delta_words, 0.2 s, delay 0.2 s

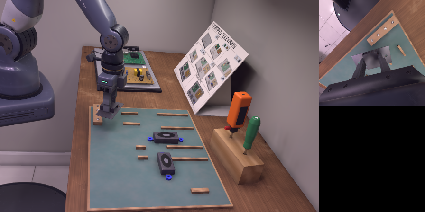R -85 536 933, 0 100 0, 25 0 97, 38. Base. Camera 635, 7 48 87, 99 -14 0

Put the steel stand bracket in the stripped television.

R left 21 up 2 away 123 ccw 7 close 38 B500500500
